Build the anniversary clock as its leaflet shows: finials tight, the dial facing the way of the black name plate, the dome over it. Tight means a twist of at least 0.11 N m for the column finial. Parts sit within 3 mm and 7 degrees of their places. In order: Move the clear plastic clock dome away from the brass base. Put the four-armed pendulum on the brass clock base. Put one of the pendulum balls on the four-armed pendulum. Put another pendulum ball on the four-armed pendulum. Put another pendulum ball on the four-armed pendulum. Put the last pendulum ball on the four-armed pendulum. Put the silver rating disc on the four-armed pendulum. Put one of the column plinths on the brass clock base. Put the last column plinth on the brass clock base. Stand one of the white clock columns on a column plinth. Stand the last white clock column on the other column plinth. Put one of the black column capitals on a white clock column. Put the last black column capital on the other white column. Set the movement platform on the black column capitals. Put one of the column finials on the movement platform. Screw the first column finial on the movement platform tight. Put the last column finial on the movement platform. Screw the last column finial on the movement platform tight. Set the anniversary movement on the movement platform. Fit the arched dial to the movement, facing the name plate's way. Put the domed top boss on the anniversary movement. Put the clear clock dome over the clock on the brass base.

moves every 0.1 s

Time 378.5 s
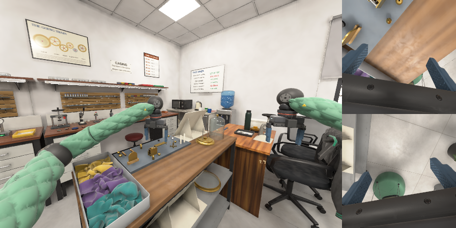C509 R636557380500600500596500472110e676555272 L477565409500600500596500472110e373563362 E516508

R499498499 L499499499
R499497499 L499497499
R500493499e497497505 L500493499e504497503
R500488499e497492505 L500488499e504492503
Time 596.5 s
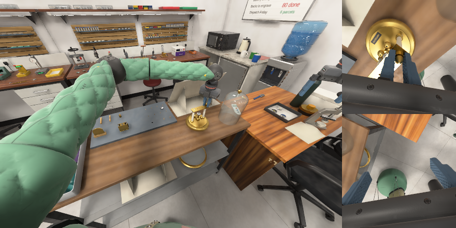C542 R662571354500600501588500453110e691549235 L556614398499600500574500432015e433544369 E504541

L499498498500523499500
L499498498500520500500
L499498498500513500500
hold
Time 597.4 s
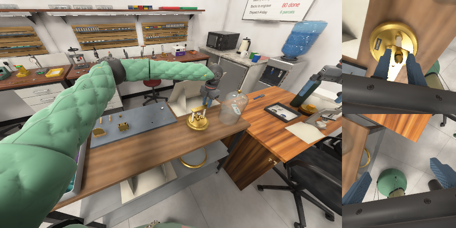C541 R662571354500600501588500453110e692549235 L556614398500600500556500417029e433545370 E504541

L499497499
L498489499
L497480498
L493473497500496499500
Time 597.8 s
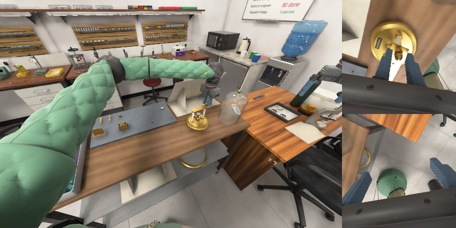C542 R662571354500600501588500453110e691549235 L556610398500600500556500417025e432543369 E504541

L486472496500490500507
L477480494500485500500
L470490492500482500500e479492498
L466497491500480500500e473497497
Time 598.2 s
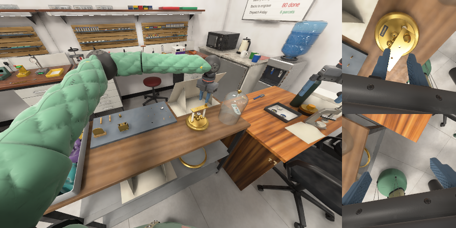C541 R662572354500600501588500453110e691549235 L548603396500600500570500429032e423538369 E504541

L465500491500480500500e474500497
L464504490500480500500
L465503491500481500500
L465505490500481500500
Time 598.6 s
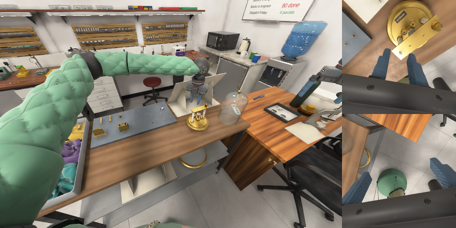C541 R662572354500600501588500453110e692549235 L534604393500600501588500452032e410538366 E504541

L464506490499480500500
L464506490499480500500
L465505491500481500500
L465505491500481500500
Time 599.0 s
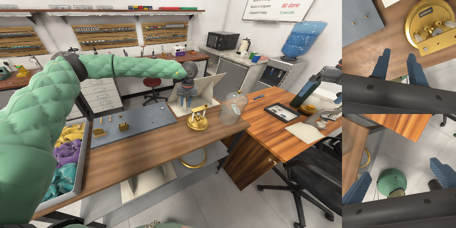C541 R662572354500600501588500453110e692549235 L519607389500600500598500479032e395539363 E504541

L465505492500481500500e474502491
L464506492500481500500e474500490
L464505493500481500500e475504490
L464505494499480500500e474505489
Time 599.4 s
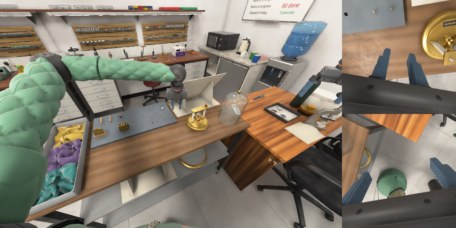C541 R662572354500600501588500453110e692549235 L505610386500600501600500507032e382539358 E504541

L464506496499480500500
L465505497500481500500
L465505497500481500500
L465505499500480500500
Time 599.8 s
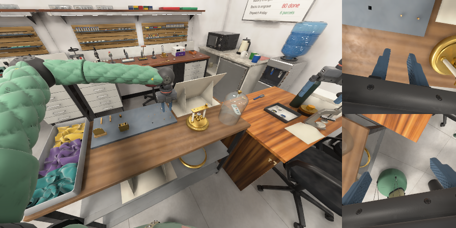C541 R663572354500600501588500453110e692549235 L490613386500600500594500535032e369540352 E504541

L465505500500481500500
L465505500500481500500
L465506501500481500500e480502486
L465505502500481500500
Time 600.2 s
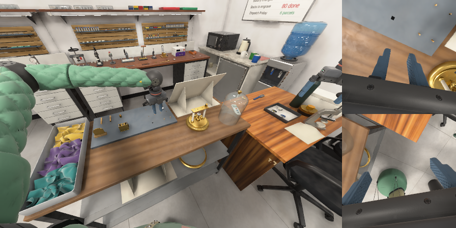C541 R663572354500600501588500453110e692549235 L476616386501600500580499560032e358542344 E504541

L465504503500480501500
L464505504500480501500
L465506505500481500500
L464506507500480500500
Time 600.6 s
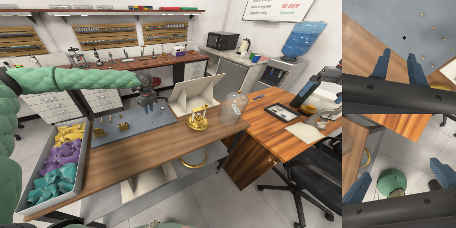C541 R663572354500600501588500453110e692549235 L462618388500600500560500580032e348543337 E504541

L464505507500480500500
L464505508500481500500e485503486
L466505508500481500500e488502488
L466504509500481500500e487503487
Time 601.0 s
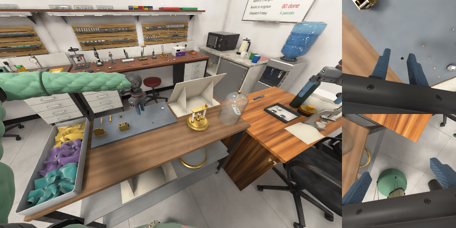C541 R663572354500600501588500453110e693549235 L448621392500600500535500594032e340545329 E504541

L465505510500481500500e487506487
L465505511500480500500e490504489
L466505510500481500500
L465506510501481500500
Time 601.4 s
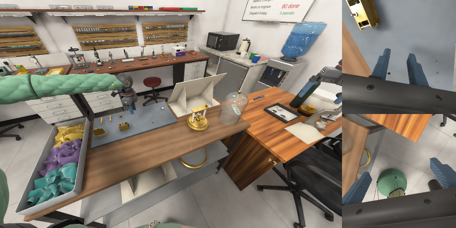C541 R663572354500600501588500453110e693549235 L434624397500600499507501600032e334546322 E504541

L466504510501481500500
L465505511500480500500
L465505511500480500500
L465507510500480500500
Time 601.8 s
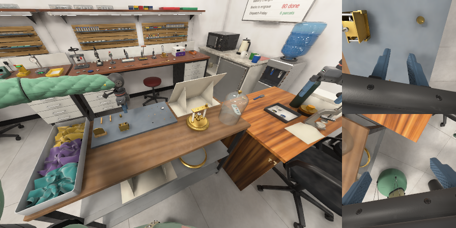C541 R663572354500600501588500453110e693549235 L420626402500600500478500598032e329548316 E504541

L467508509500481500500e497502496
Re500499506 L468509509500481501500
L472508508501483501500
L482507505500490500500
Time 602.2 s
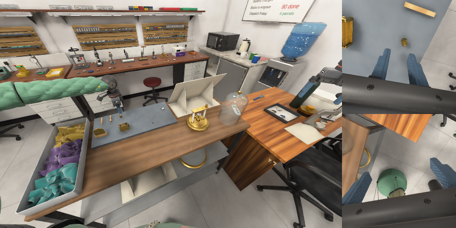C541 R663572354500600501588500453110e693549235 L407631406500600500453500588032e326550312 E504541

hold
hold
L500499498501500500500
hold
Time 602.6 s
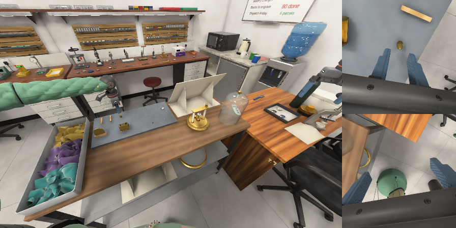C541 R663572354500600501588500453110e693549235 L405631407500600500450500587032e325550311 E504541

hold
L497505500500498500500
L496511500500497500500
L497509500
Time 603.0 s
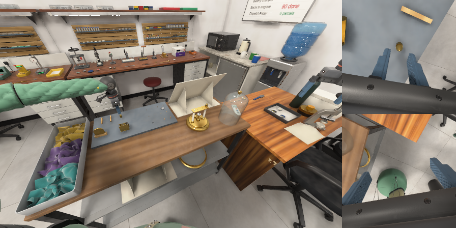C541 R663572355500600501588500453110e693549235 L405634407500600500448500586032e325551312 E504541

hold
hold
hold
L499506499
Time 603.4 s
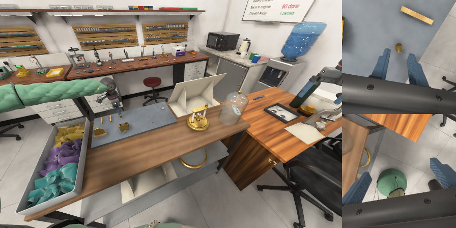C541 R663572354500600501588500453110e693549235 L405634407500600500448500585032e325552312 E504541

L499515499e507504509
L499520499e506505509
L499520500e506505509
L499517499e506507508
